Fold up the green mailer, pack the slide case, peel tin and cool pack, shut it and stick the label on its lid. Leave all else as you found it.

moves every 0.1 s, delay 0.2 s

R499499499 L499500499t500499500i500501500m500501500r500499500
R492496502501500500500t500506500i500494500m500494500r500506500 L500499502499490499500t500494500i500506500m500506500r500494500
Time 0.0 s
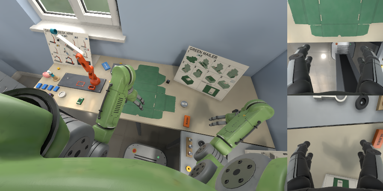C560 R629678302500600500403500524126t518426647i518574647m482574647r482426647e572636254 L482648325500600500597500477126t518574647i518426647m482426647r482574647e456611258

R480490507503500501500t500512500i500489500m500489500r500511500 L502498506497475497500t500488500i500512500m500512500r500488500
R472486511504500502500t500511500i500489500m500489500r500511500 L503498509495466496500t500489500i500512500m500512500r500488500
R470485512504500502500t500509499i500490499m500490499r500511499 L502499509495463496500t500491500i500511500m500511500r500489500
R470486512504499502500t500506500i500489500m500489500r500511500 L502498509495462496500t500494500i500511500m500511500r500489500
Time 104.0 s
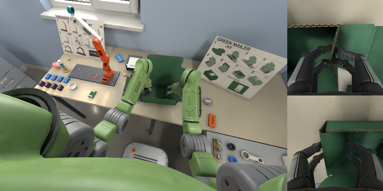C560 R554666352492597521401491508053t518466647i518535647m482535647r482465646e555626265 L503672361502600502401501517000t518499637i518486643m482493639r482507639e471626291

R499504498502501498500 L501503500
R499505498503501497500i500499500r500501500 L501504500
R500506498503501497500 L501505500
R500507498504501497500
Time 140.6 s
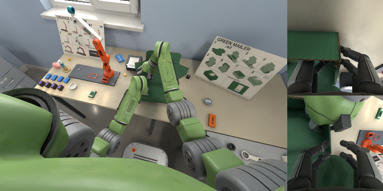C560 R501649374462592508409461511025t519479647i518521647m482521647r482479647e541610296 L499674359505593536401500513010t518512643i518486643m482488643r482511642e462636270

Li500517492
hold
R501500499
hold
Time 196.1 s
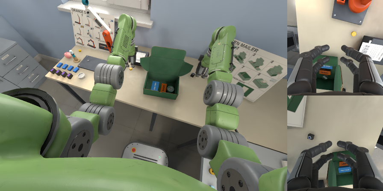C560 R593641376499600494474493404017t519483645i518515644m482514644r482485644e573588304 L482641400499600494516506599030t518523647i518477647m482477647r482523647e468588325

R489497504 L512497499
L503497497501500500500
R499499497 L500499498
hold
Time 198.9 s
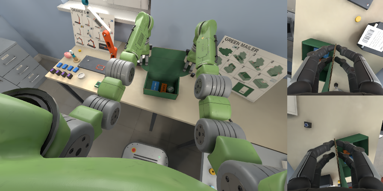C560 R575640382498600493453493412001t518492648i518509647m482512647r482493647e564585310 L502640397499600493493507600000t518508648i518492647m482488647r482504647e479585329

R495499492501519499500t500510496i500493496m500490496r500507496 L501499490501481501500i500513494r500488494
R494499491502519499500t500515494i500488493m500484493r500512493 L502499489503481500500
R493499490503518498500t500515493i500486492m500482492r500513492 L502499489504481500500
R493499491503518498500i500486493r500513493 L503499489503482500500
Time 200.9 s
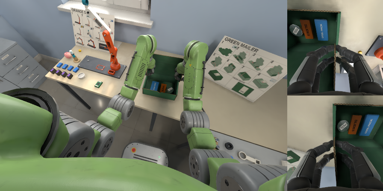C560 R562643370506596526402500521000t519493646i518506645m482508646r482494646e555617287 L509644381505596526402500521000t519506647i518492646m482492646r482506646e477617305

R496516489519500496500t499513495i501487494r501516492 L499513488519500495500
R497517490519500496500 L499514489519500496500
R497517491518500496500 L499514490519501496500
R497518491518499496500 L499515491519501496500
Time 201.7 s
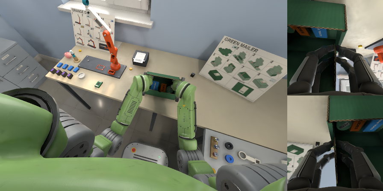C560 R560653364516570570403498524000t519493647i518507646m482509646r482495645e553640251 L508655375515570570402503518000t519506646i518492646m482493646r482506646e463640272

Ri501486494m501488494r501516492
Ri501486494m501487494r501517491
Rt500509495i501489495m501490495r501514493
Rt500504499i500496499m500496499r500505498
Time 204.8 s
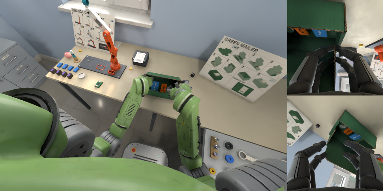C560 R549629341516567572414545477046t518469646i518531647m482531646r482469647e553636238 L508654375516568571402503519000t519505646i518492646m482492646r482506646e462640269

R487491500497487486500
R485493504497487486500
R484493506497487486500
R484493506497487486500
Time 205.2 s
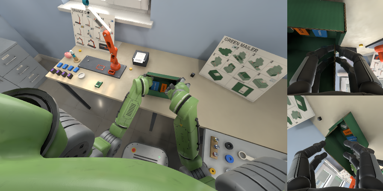C560 R545625339516567573431561460046t518469646i518531647m482531646r482469647e553634239 L508654375516568571402503519000t519505646i518492646m482492646r482506646e462640269

R484493506498487486500
R484493506498487486500
R484493505497487486500
R484494506497487487500
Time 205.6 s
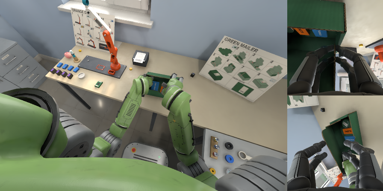C560 R538622342517566573454571446046t518469646i518531647m482531646r482469647e551632243 L508654375516568571402503519000t519505646i518492646m482492646r482506646e462640269

R487500510498488488500
R492506516499491490500
R497511519500495495500
R502515519500498499500
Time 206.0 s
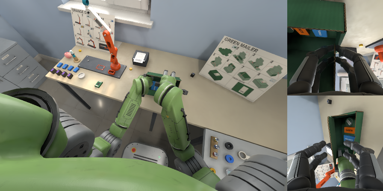C560 R532620345516566573480575437046t518469646i518531647m482531646r482469647e548630248 L508654375516568571402503519000t519505646i518492646m482492646r482506646e462640269

R503511512
R502505504
hold
hold
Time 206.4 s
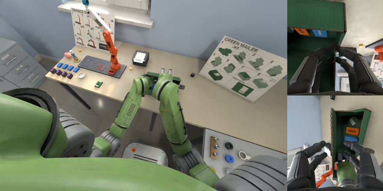C560 R532626353516566574487575435046t518469646i518531647m482531646r482469647e547631251 L508654374516568571402503519000t519505646i518492646m482492646r482506646e462640268

Rt500502500i500497499m500498500r500503499 Lt500491495i501513494m501511495r501487493
Rt500504500i500494499m500495500r500506499 Lt500496498i500505498m500504498r500495498
Rt500504500i500495500 Lt500501500i500499500m500499500r500501500
Rt500504500i500496500m500495500r500505500e501494498 Lt500501500i500499500m500499500r500501500
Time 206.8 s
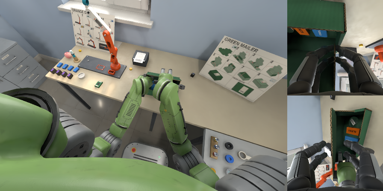C560 R532626353516566574486575436043t518470646i518529647m482530646r482470647e547631251 L508654374516568571402503519000t519505646i518492646m482492646r482506646e462640268

Rt500504500i500496500m500495500r500504500 Lt500502500i500499500m500498500r500502500
Rt500504500i500495500m500495500r500504500 Lt500503500i500498500m500498500r500502500
Rt500504500m500495500r500504500 Lt500507501i500495500m500495500r500506500
Rt500504500i500496500m500495500r500504500 Lt500515501i500489500m500490500r500511500
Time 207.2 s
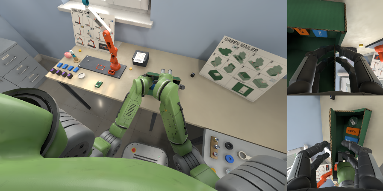C560 R532626353516566574486575436033t518475646i518524646m482524646r482476646e548630250 L508654374516568572402503519001t518506646i518489646m482490646r482508647e462640268

Rt500504500i500495500m500495500r500499500 Lt500523501i500485500m500485500r500515500
Rt500504500m500495500 Lt500527499i500482500m500482500r500518500
Rt500504500i500495500m500495500 Lt500519499i500481500m500481500r500519500
Rt500499500i500495500m500495500 Lt500514500i500481500m500481500r500519500
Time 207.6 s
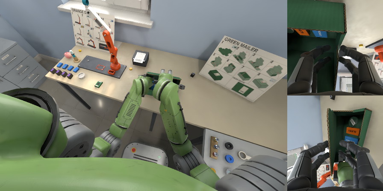C560 R532626353516566574486575436023t518480646i518519646m482518646r482478646e548630250 L508655374516568571402503519031t518524647i518478646m482479647r482520647e462640268

Ri500495500m500495500 Lt500512501i500481500m500481500r500519500
Ri500495500m500495500 Lt500514501i500481500m500481500r500519500
Ri500495500m500495500 Lt500516500i500481500m500481500r500519500
Ri500495500m500495500 Lt500516500i500483500m500482500r500518500
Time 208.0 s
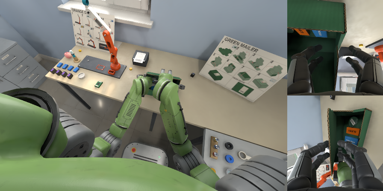C560 R532626353516566574486575436018t518479647i518513646m482512647r482477646e548630250 L508655374516568572402503519073t518545647i518456647m482456647r482542647e462640268

Ri500495500m500495500 Li500490500m500490500
Ri500495500m500495500
Rt500503499i500496498m500496498r500504499
Rt500513495i500484491m500484491r500518494
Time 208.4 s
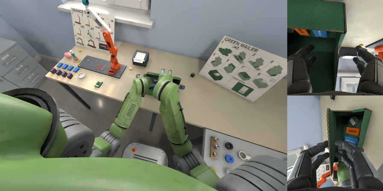C560 R532626353516566574486575436013t518479647i518508647m482507647r482477646e548630250 L508655374516568572402503519109t518562647i518437647m482438647r482562647e462640268

Rt500522491i500474483m500474483r500529487
Rt500522490i500474482m500474482r500530485
Rt500518492i500478485m500478485r500525488
hold
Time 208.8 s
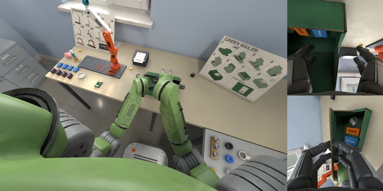C560 R532626353516566574486575436000t518486644i518499642m482498642r482485644e548630250 L508655374516568572402503519110t518563647i518437647m482438647r482563647e462640268

Rm500478485
hold
L500498498
L497487487
L493475475500501500500
L490472472500504503500
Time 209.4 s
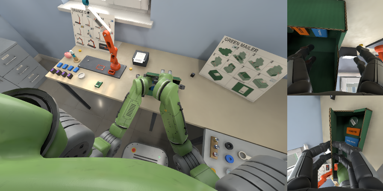C560 R532626353516566574486576436000t518486644i518499642m482498642r482485644e548631250 L508654374516568572402503519110t518563647i518437647m482438647r482563647e462640268

L488477477500508507500
L488486486501511510500
L488495494501513513500
L489499498501514514500
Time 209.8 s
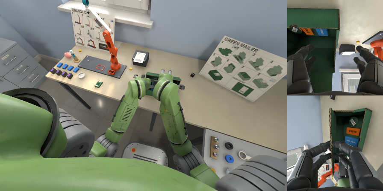C560 R532626353516566574486576436000t518486644i518499642m482498642r482485644e548631250 L504644364517569571403498525110t518563647i518437647m482437647r482563647e459639263

L489499499501514514500
L489499499501513514500
L488500499501513514500
L489499500501514514500
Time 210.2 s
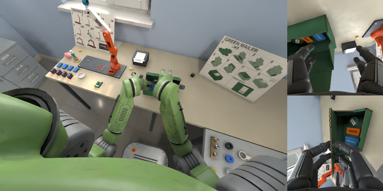C560 R532626353516566574486575436000t518486644i518499642m482498642r482485644e548631250 L500643363518571568412480544110t518563647i518437647m482437647r482563647e458638262

L490499500501514513500
L492500501500514513500
L493501502499515513500
L494500504499515513500
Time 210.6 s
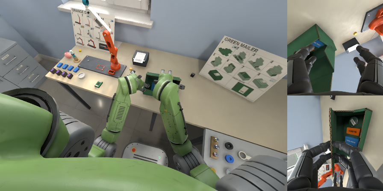C560 R532626353516566574486576436000t518486644i518499642m482498642r482485644e548631250 L495643363517573566429463560110t518563647i518437647m482437647r482563647e458637262

L495500505498515512500
L497501506497515512500
L499502507496515512500
L500502508495515512500
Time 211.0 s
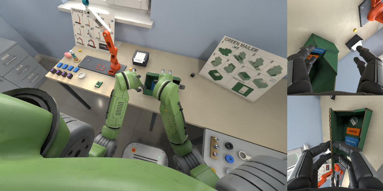C560 R532626353516566574486576436000t518486644i518499642m482498642r482485644e548631250 L492644365517578561452453574110t518563647i518437647m482437647r482563647e459636266

L500501509495515511500
L501502510495515511500
Ri500477485r500524489 L502502510495516511500
L502502510494516510500
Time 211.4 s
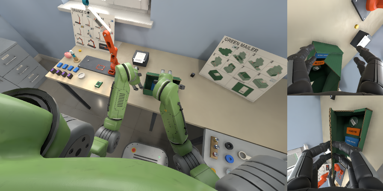C560 R532626353516566574486576436000t518486644i518499642m482498642r482485644e548631250 L492645368516584551479452585110t518563647i518437647m482437647r482563647e462633274

L502502511493515509500
L503503514492515508500
L504504516490514506500
L506504518487512502500
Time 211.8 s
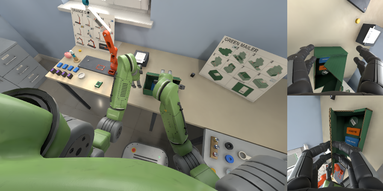C560 R532626353516566574486576436000t518486645i518499642m482498642r482485644e548631250 L493647373513591540506459591110t518563647i518437647m482437647r482563647e464628284

L508505520484509498500
L509505521482506496500
L509505521482505495500
L509506520483505495500
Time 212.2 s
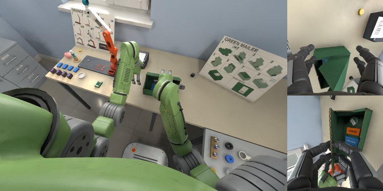C560 R532626353516566574486576436000t518486645i518499642m482498642r482485644e548631250 L495649380515597519524478594110t518563647i518437647m482437647r482563647e468619300

R499500498 L511508517483504495500
R498509492 L513511509487502498500
R498519485500501500500 L513514501491501500500
R498526482500502500500 L511516496496500501500
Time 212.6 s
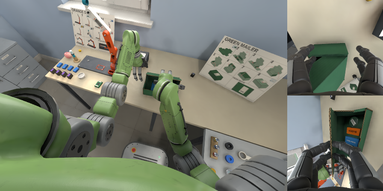C560 R532626352516565574486576436000t518486644i518499642m482498642r482485644e548631250 L500653388522597490531502595110t518563647i518437647m482437647r482563647e470606320

R498528483501502500500i500477483 L507514496
R498530485502501499500 L504514497
R498530487503500499500 L501513498
R498524490506500499500 L500512498
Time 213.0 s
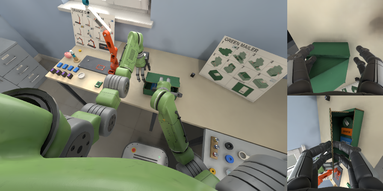C560 R531635346517564574485576437000t518486645i518499643m482499643r482486644e551634242 L504659388521596482532511594110t518563647i518437647m482437647r482563647e473604325

R499515494511500498500 L499513497m500501500
R501504499515500496500i500475482m500476484r500523490 L499514496
R501496503517500496500
R502491506518500496500 Lm500504502
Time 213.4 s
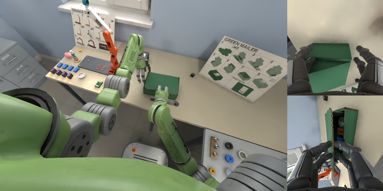C560 R530644343519556581487583446000t518486644i518499643m482499643r482486644e557637232 L504662388522596481531511594110t518563647i518437647m482435645r482563647e473604326

R502490508519500496500 Lm500506503
R503492511519500496500 Lm500507504
R504495514519500496500i500477483m500478485 Lm500508504
R504500515519501495500 Lm500508504
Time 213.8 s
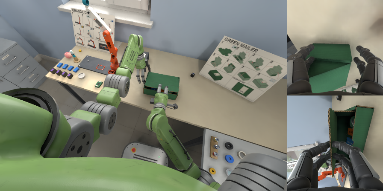C560 R530640345522532592493595468000t518485645i518498642m482498642r482485644e561638228 L504662388522595480531513594110t518563647i518437647m482433645r482563647e473604326

R503505515519501495500i500479485m500480486r500525488 Lm500509503
R504509516519500496500 Lm500509503
R504510518518500496500 Lm500509503
R503509523516500496500t500521489i500481486m500481488 Lm500509503r500498500
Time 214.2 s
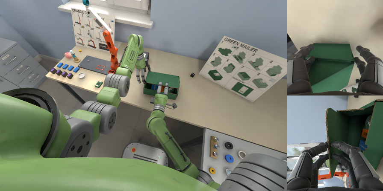C560 R532638351523505597499600495000t518484645i518497641m482497641r482484645e561641227 L504662389522595479531513594110t518563647i518437647m482434646r482564647e473604327

R503507526514500497500i500482487m500483490r500527487 Lm500510503
R501506520508501498500 Lm500510503r500495500
Lm500511503
R499503504500501500500i500479485 Lm500512503r500494501
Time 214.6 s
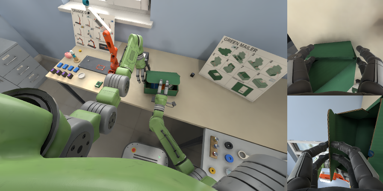C560 R534640358521480596504598520000t519484645i518496641m482496640r482483644e557643232 L504662389522595480531513594110t518563647i518437647m482435646r482567646e472604327

Lm500513503r500494501
Lr500493502
R499502503498501500500t500516493i500482488m500486492r500521491 Lm500514504
R500504504492500501500t500506497i500493496m500494497r500509497 Lm500515504r500492502
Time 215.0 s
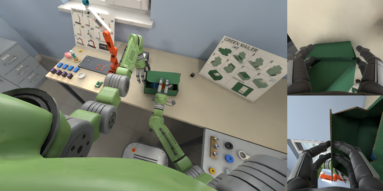C560 R534641360521477595505597523000t519485645i518498642m482497641r482484644e556644233 L504662389522595479531513594110t518563647i518437647m482434646r482566645e472604327

R500507505485498502500t500499500i500501500m500501500r500500501 Lr500491502
R501508506482497502500t500499500r500499500 Lm500516504r500491502
R502507507481497503500t500499500i500501499m500501499 Lm500517504r500491502
R503506508481497503500t500499500i500501499m500501499r500499500 Lr500491502
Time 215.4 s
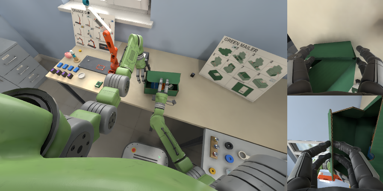C560 R534642360520486597503599513000t519483645i518499643m482498642r482482645e557643232 L504662389522595479531513594110t518563647i518437647m482434646r482565646e473604327

R503508509480497503500t500496500i500505499m500505500r500498500 Lm500518504r500491502
R504510510480496503500t500487501i500520501m500521502r500491502 Lr500490502
R505510510480496503500t499479501i500532500m500533501r500484502 Lm500518504
R504503500480498503500t499480500i500530500m500534499r500485501 Lm500519504
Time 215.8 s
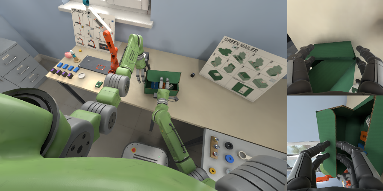C560 R535645363515512598499599488010t519480645i518506645m482504644r482476645e557641232 L504662389522595479531513594110t518563647i518437647m482435646r482565646e473604327

R500494486480500503500t500493500i500515501m500517501r500488500 Lr500490503
R497490474481500502500t500503500i500502501m500503501 Lr500491502
R496489467482500502500t500508501m500496502 Lm500521504
R496485465482500502500t500503500r500503500 Lm500522503
